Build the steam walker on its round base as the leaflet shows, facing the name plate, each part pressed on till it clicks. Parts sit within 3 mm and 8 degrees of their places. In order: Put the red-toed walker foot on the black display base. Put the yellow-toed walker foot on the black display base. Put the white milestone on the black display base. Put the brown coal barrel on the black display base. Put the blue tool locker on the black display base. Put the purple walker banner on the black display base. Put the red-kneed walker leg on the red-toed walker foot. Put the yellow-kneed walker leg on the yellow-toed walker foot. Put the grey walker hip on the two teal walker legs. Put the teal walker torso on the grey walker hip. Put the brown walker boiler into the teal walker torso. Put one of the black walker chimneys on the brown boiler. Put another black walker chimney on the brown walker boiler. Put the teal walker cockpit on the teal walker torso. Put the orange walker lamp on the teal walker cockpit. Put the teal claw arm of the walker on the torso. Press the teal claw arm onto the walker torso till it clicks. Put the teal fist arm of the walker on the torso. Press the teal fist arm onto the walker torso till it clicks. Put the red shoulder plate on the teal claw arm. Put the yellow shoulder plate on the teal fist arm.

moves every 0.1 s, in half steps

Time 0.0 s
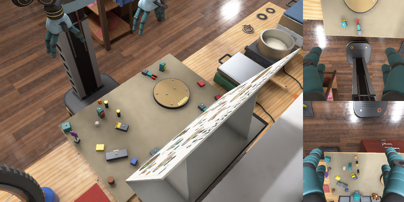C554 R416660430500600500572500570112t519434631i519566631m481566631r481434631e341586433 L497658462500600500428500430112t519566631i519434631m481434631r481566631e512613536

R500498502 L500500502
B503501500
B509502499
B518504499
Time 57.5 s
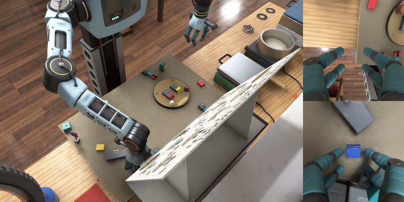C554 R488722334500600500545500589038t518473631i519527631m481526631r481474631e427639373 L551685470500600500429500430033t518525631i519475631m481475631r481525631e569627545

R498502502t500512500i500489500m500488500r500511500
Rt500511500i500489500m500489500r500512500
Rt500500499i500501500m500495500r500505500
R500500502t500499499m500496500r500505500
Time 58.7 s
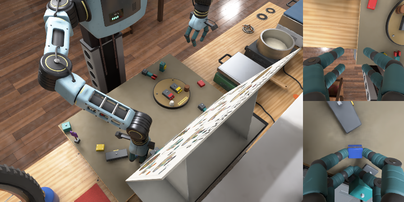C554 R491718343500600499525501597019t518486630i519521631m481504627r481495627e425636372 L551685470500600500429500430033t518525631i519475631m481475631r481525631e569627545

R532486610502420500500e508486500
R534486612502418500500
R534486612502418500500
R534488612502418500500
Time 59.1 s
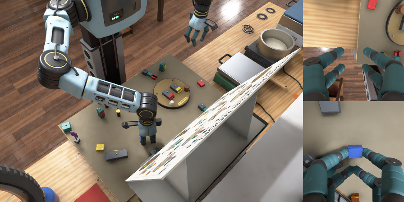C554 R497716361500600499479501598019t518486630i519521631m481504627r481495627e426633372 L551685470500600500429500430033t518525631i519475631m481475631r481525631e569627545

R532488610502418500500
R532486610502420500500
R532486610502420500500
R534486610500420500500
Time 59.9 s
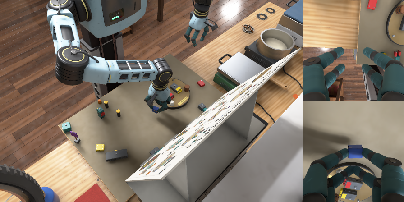C554 R508712397500600500409500541019t518486630i519521631m481504627r481495627e440631375 L551685470500600500429500430033t518525631i519475631m481475631r481525631e569627545

R532486610500420500500
R532488610500420500500
R532490610500420500500
R532492610502420500500
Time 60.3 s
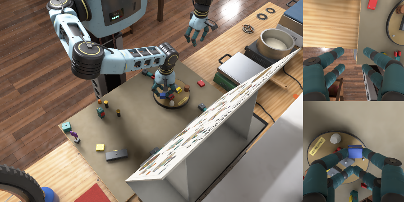C554 R514710415500600499400500496019t518486630i519521631m481504627r481495627e451630380 L551685470500600500429500430033t518525631i519475631m481475631r481525631e569626545

R532498610502418500500t500526487i500458474
R533502608502420498500
R531508606502422498500
R529512597500428498500
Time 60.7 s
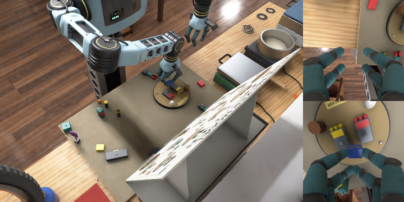C554 R520710433499600500412499452019t518486630i519521631m481504627r481495627e463632389 L551685470500600500429500430033t518525631i519475631m481475631r481525631e569626545

R520520576500444498500
R513524552500462498500
R504518526
hold
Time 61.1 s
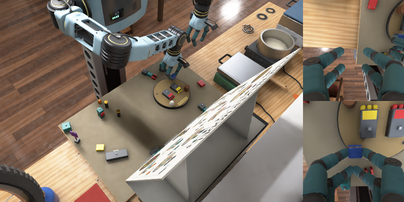C554 R524714443499600500428499431019t518486630i519521631m481504627r481495627e469635395 L551685470500600500429500430033t518525631i519475631m481475631r481525631e569626544

hold
hold
hold
hold
hold
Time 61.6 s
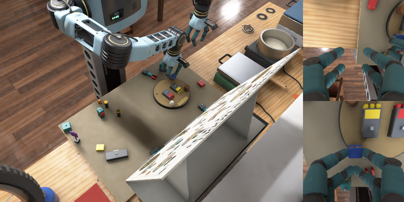C554 R524714443500600500429500430019t518486630i519521631m481504627r481495627e469635395 L551685470500600500429500430033t518525631i519475631m481475631r481525631e569626544

R496500499
R495500497
hold
hold
hold
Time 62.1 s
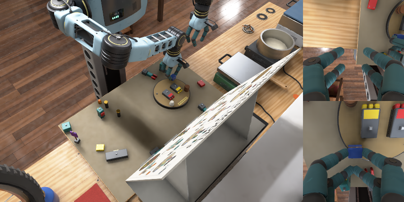C554 R523714443500600500428500430019t518486630i519521631m481504627r481495627e469635395 L551685470500600500429500430033t518525631i519475631m481475631r481525631e569626544

hold
R502502502497498503500t500525488
R505504505497498505500
R505506505i500457473
R502508502498500502500
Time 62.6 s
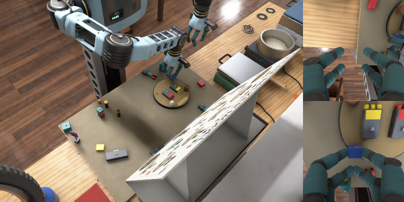C554 R524715443497600499429497430019t518485631i519521631m481504627r481495627e471636397 L551685470500600500429500430033t518525631i519475631m481475631r481525631e569626544

R498508500
R496508499
R496508499
R498510502
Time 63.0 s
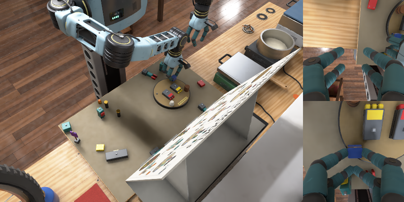C554 R524717443497600498429497430019t518485631i519520631m481504627r481495627e471636397 L551685470500600500429500430033t518525631i519475631m481475631r481525631e569626544

R498512502
R498512502
R498514500
R498516500
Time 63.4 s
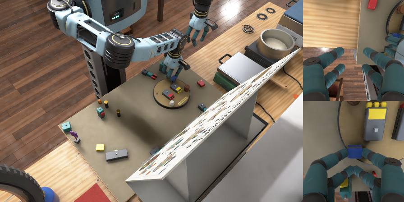C554 R524718444498600498429497430019t518485631i519520631m481504627r481495627e471637398 L551685470500600500429500430033t518525631i519475631m481475631r481525631e569626544

R498518500
R498522500
R498522500
R498522500t500527485i500459475
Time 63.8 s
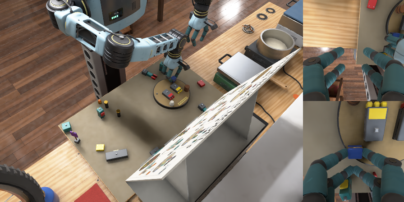C554 R524719444498600497429497430019t518486630i519520631m481504627r481495627e471638398 L551685470500600500429500430033t518525631i519475631m481475631r481525631e569626544

hold
hold
R497514497
R497506497
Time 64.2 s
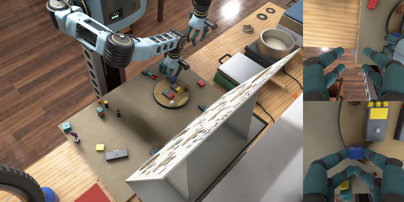C554 R525719444499600497429497430019t518487629i519522631m481504627r481495627e472638398 L551685471500600500429500430033t518525631i519475631m481475631r481525631e569626544

R497500497
R497496497
R497496497
hold
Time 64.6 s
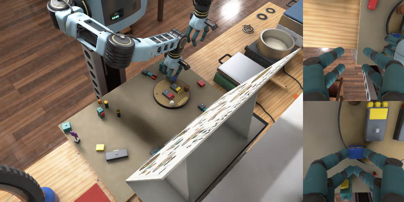C554 R525719444498600498429497430019t518487629i519522631m481504627r481495627e471638398 L551685470500600500429500430033t518525631i519475631m481475631r481525631e569627544

hold
Rt500520490i500466484m500479486r500521486
R497496497t500507497i500488496m500492496r500508496
R497494497t500499500i500501500m500501500r500499500
Rt500497500i500503500m500503500r500497500
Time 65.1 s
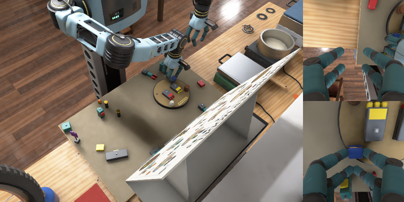C554 R524719444497600498429497430023t518484630i519523631m481506628r481493628e471638398 L551685470500600500429500430033t518525631i519475631m481475631r481525631e569626544

R496494499t500496500i500505500m500505500r500495500
R496494499t500491500i500509500m500514502r500486502
Rt500490501i500505500m500515503r500485503
R498492502t500494501i500499500m500513503r500487503
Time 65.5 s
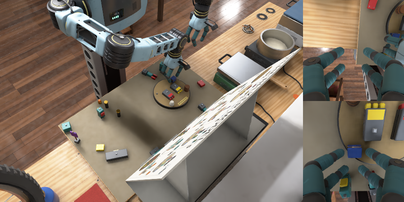C554 R524718443498600498429497430037t518476630i519530631m481517630r481483629e471637397 L551685470500600500429500430033t518525631i519475631m481475631r481525631e569626544

R498480502i500496500m500508502
R496464499500502500500
R486444491500510500500m500503500r500498500
R470432477500520500500
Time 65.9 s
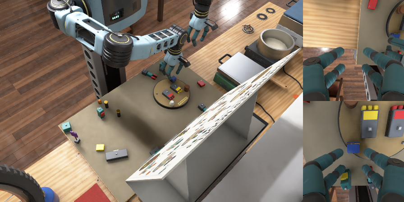C554 R524712443498600498427497432036t518474631i519526631m481525631r481475631e470635396 L551685470500600500429500430033t518525631i519475631m481475631r481525631e569626544

R448442457500538500500r500499500
R427462440500554500500e436464440
R414478429500566500500
R407486423502572500500
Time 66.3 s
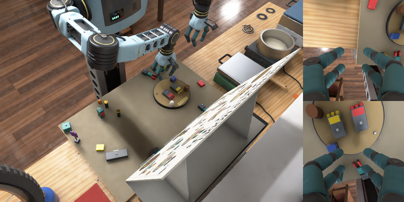C554 R514705435498600499413498452036t518474631i519526631m481525631r481475631e460628387 L551685470500600500429500430033t518525631i519475631m481475631r481525631e569627544

R405488421502574502500
R405488421502574502500
R407488421500572502500
R407488421500572502500
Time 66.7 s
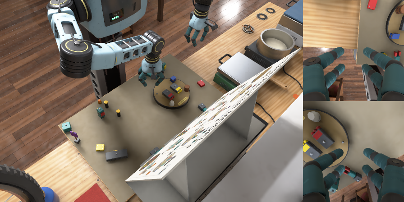C554 R498703420499600500400499496036t518474631i519526631m481525631r481475631e443626377 L551685470500600500429500430033t518525631i519475631m481475631r481525631e569627545

R407488421500572502500
R408490420500574502500
R408490420500574502500e368494486
R408488420500574502500
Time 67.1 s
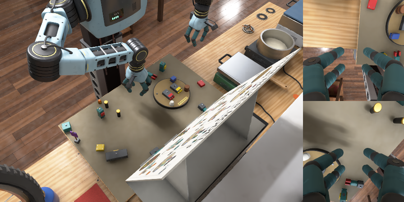C554 R483701407499600501407499537036t518474631i519526631m481525631r481475631e421625372 L551685470500600500429500430033t518525631i519475631m481475631r481525631e569627545

R408488420500574502500
R408488420500574502500
R408490420498574502500
R408490418498572502500
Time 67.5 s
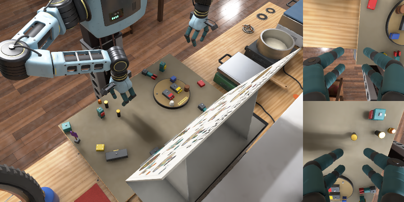C554 R468699394500600502430499571036t518474631i519526631m481525631r481475631e398627375 L551685470500600500429500430033t518525631i519475631m481475631r481525631e569627545

R408490418498572502500
R408488418500574502500
R408488418500574502500
R408488418500574502500
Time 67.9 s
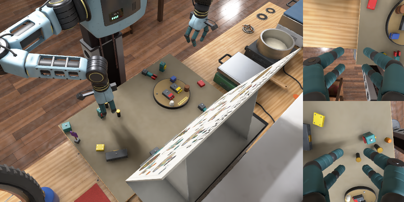C554 R454697380501600502464499593036t518474631i519526631m481525631r481475631e380631383 L551685470500600500429500430033t518525631i519475631m481475631r481525631e569627545

R408490418498572502500
R406490417498574502500
R406490417498574502500e451526552
R408494418499572504500e459524544
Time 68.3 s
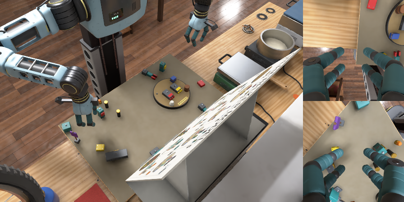C554 R439695366501600501505499600036t518474631i519526631m481525631r481475631e368635393 L551685470500600500429500430033t518525631i519475631m481475631r481525631e569627545

R420522428499562504500
R435558444500550502500
R459596466498532502500
R477618483
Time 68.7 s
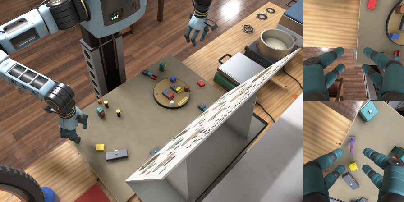C554 R429705357501600501531499595036t518474631i519526631m481526631r481475631e365638397 L551685470500600500429500430033t518525631i519475631m481475631r481525631e569627544

R489608495498506502500
R496582501
R497546503
hold
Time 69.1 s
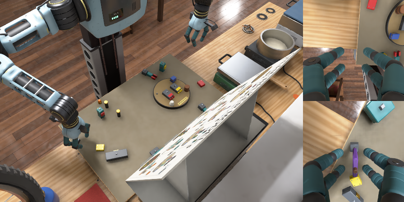C554 R429718357500600500533500595036t518474631i519526631m481526631r481475631e367637394 L551685470500600500429500430033t518525631i519475631m481475631r481525631e569626544

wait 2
R500500502
hold
R500500502
hold
R501500504
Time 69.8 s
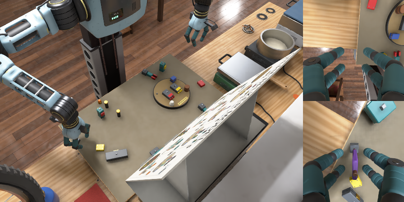C554 R428719357500600500533500595036t518474631i519526631m481526631r481475631e367637394 L551685470500600500429500430033t518525631i519475631m481475631r481525631e569626544

hold
hold
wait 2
R500504502500502500500t500503499i500495499m500496499r500504499
R499510504500504500500t500510498i500484496m500485496r500516496
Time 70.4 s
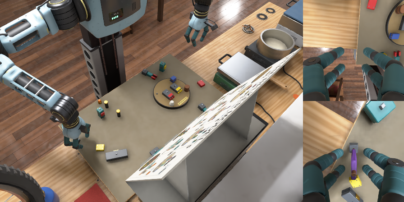C554 R429719357500600500533500594034t518475631i519525631m481525631r481475631e367637394 L551685470500600500429500430033t518525631i519475631m481475631r481525631e569626544

R499516504t500504500i500493499m500494499r500507499
R500516502t500511497i500484495m500483495r500517495
R500514502t500496501i500507502m500506502r500493502
R500512502r500491502
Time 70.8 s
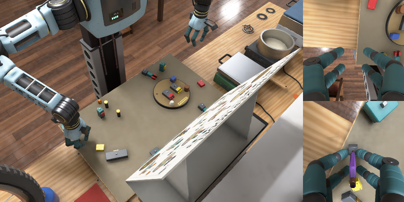C554 R429721357500600500534500594013t518484629i519512628m481513628r481488628e368637393 L551685470500600500429500430033t518525631i519475631m481475631r481525631e569626544

Ri500512503
Ri500506501
Ri500502500
hold
Rm500501500
hold
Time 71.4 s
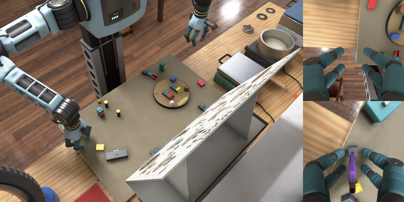C554 R429723357500600500534500594030t518477631i519523631m481523631r481477631e368637393 L551685470500600500429500430033t518525631i519475631m481475631r481525631e569627544

Rt500511500i500489500m500488500r500511500
R500500500m500488500
Rt500510500i500489500r500510500
R500502502t500505498i500491497m500491497r500509497
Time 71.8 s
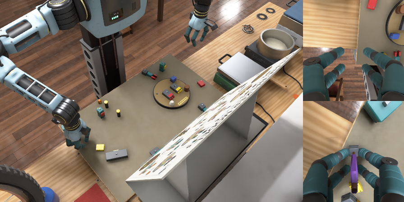C554 R429723357500600500534500594014t518486632i519516632m481512631r481488631e369637393 L551685470500600500429500430033t518525631i519475631m481475631r481525631e569626544

Rt501514493i500477488m500480489r500521489
Rt501523487i500465477m500470479r500530479
R500498502t500523487i500465477m500473481r500526481
R500496502t500525486i500463476m500473481r500527481
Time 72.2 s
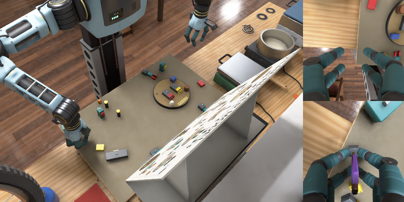C554 R429723357500600500534500594011t519487630i519514631m481505627r481495627e369637393 L551685470500600500429500430033t518525631i519475631m481475631r481525631e569627544

R500488502
R501478504500496500500i500463475
R512472511500480500500
R528474523500454500500
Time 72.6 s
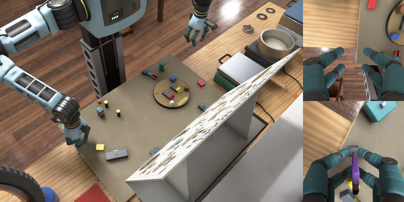C554 R430720358500600500529500596011t519487630i519514631m481505627r481495627e368637393 L551685470500600500429500430033t518525631i519475631m481475631r481525631e569626544

R543478534500430500500
R552480543500414500500
R557482548500406500500
R559482548500402500500
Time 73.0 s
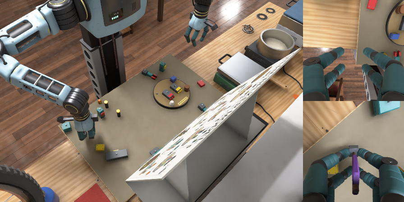C554 R438717364500600500481500598011t519487630i519514631m481505627r481495627e371636390 L551685470500600500429500430033t518525631i519475631m481475631r481525631e569626544

R561482549500402500500
R559482548500402500500
R558482550500402498500
R558482550500402498500
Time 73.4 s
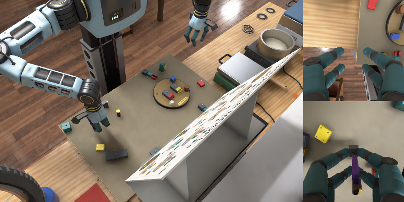C554 R448714372500600500431500573011t519487630i519514631m481505627r481495627e376634386 L551685470500600500429500430033t518525631i519475631m481475631r481525631e569626544

R559482548500402498500
R559482548500402500500e553486467 Le500502500
R559484548500402500500e561482467
R559486548500402500500
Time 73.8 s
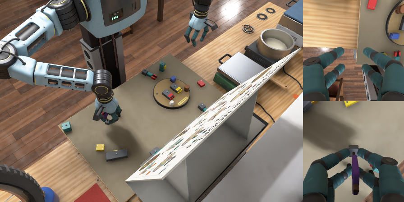C554 R458711380500600499403500525011t519487630i519514631m481505627r481495627e385633380 L551685470500600500429500430033t518525631i519475631m481475631r481525631e569627544

R559490548502402500500
R559494548502402498500
R559498548502402498500
R559500548500402498500
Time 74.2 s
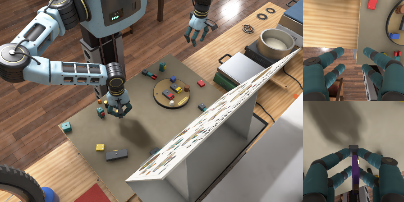C554 R468710387499600500405500469011t519487630i519514631m481505627r481495627e396630375 L551685470500600500429500430033t518525631i519475631m481475631r481525631e569627544

R559502548500402498500i501463475e578488481
R558502550500402498500t499524487i501462475
R557504548500402498500i501462475
R557504548500402498500i501462474
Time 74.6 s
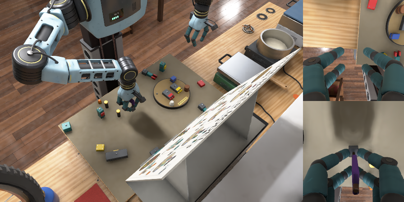C554 R478711395500600500436500423011t518487630i519514631m481505627r481495627e409629372 L551685470500600500429500430033t518525631i519475631m481475631r481525631e569627544

R557504548500402500500i501463474
R559504548500402500500t501524487i501463474
R559506548500402500500i501463474e585498505
R559506548500402498500i501462474e580496508
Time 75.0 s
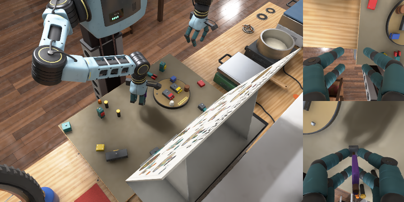C554 R488712403499600500487499401011t519487630i519514631m481505627r481495627e423629372 L551685470500600500429500430033t518525631i519475631m481475631r481525631e569627545

R559504548500402498500i501462474e577498511
R559504548500402498500i501462474e577500515
R557504548502402498500i501462474
R553504545502406498500i501462474
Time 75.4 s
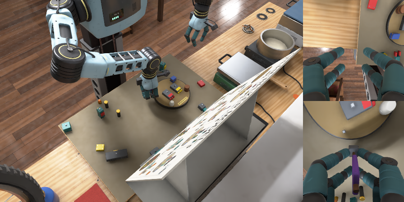C554 R498713411499600500542500409011t519487630i519514631m481505627r481495627e436629374 L551685470500600500429500430033t518525631i519475631m481475631r481525631e569627545

R545506539500420498500i501462474
R533508528500442498500i501462474
R518508519500464498500i502462474
Ri502462474
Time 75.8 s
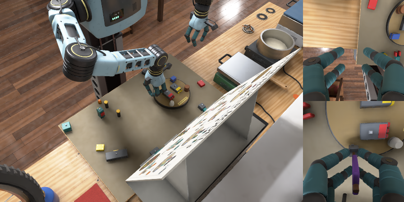C554 R504714415500600500569500428011t519487630i519514631m481505627r481495627e444630377 L551685470500600500429500430033t518525631i519475631m481475631r481525631e569627545

Ri502462474
Ri502462474
Ri502462474
Ri502462474
Ri502462474
Ri502462474
Ri502462474
R497498497i502462474
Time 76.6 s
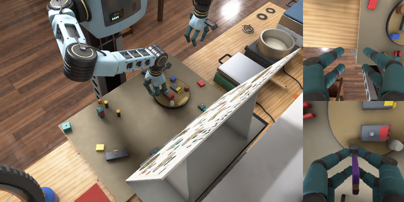C554 R504715415500600500570500429011t519487630i519514631m481505627r481495627e444630377 L551685470500600500429500430033t518525631i519475631m481475631r481525631e569627545

Ri502462474
Ri502462474
Ri502462474
Ri502462474
Ri502462474
R498500502i502462474
R497506503497498497500i502462474
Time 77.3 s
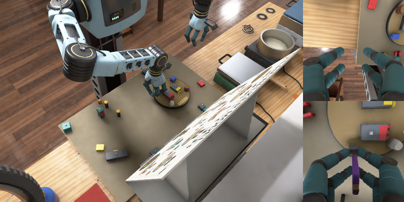C554 R504714415500600500570500429011t519487630i519514631m481505627r481495627e444630377 L551685470500600500429500430033t518525631i519475631m481475631r481525631e569627545

R495512505495498497500i502462474
R495514505t499524488i502462474
R497512503i502462474
R498510500i502462474
